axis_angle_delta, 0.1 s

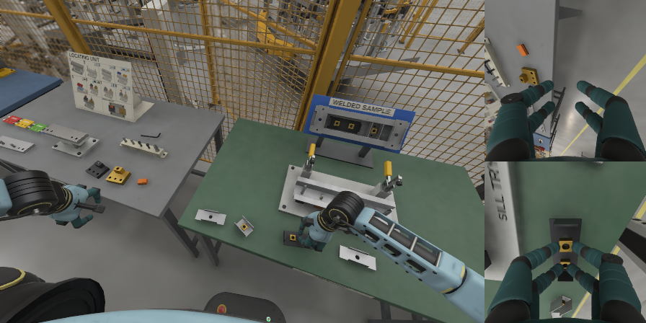R 363 -166 858, -1 16 -99, -100 -2 1, 15, tips 19 -14 131, 19 17 131, -19 10 129, -19 -10 129. L 302 501 990, 27 30 -92, -96 4 -27, 32, tips 19 24 131, 19 -24 131, -19 -24 131, -19 24 131. Base. Camera 128 13 1505, 62 10 -77, 15 -99 0

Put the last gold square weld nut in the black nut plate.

right position: 0.0 0.0 -1.4; rotation: 0.01 -0.92 -0.40 0.1; gripper: 0.0; thumb: 0.0 0.3 -0.1; index: 0.0 -0.5 -0.2; middle: 0.0 0.0 0.0; ring: 0.0 0.0 0.0
left position: 0.0 0.0 0.0; index: 0.0 0.0 0.0; middle: 0.0 0.1 -0.1; ring: 0.0 0.0 -0.1
base: 0.0 0.0 0.0
